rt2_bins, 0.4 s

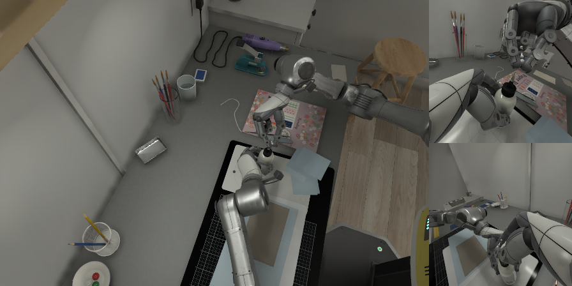R 552 -171 177, -37 60 -71, 85 53 0, 0, tips 17 38 134, 18 55 134, 7 49 67, -11 46 60. L 557 -171 64, -39 -62 -69, -85 53 0, 42, tips 13 -19 134, 24 -76 136, 7 -77 135, -11 -71 131. Camera 556 290 964, 17 -45 -88, -94 -35 0

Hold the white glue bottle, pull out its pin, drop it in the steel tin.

0 128 129 132 128 128 128 254 128 128 128 128 128 128 128 128 128 128 128 128 128 128 128 128 128 128 189 128 128 128 128 128 128 128 128 128 128 128 128
